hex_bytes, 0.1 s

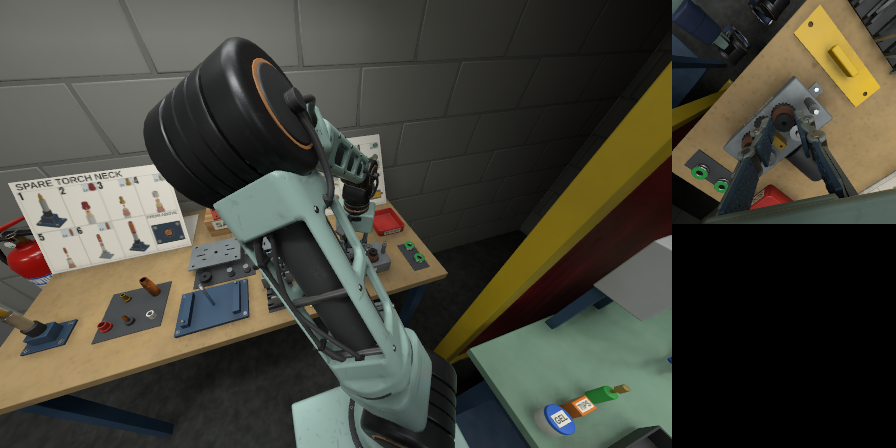R 50 529 446, 0 100 1, -98 0 19, 33. Base. Camera 1478, 0 67 74, 100 0 0

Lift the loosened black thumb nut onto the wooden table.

800800800800800800FFF800800800
